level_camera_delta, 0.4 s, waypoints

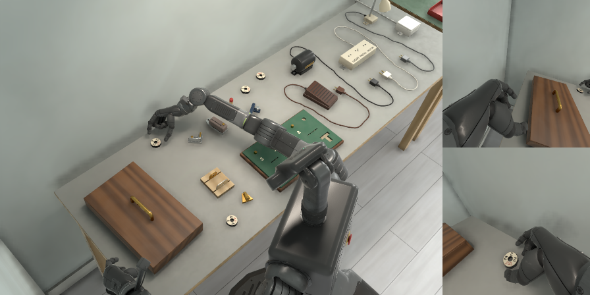R -203 1371 1101, -32 69 -65, -90 0 44, 38, tips 15 10 124, 15 84 125, 6 43 74, -10 40 66, -22 39 60. L -228 1225 515, 15 70 70, 98 0 -21, 38, tips 15 -10 124, 15 -83 125, 7 -44 74, -10 -40 66, -21 -39 60. Base. Camera 1406, 2 80 61, 100 -3 0

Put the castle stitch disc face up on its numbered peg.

R493524487500500500491t500508500i500494500m500500497r500500498l501500497 L500500500t500500500i500499500m500500501r501500500l500500501 B500500500
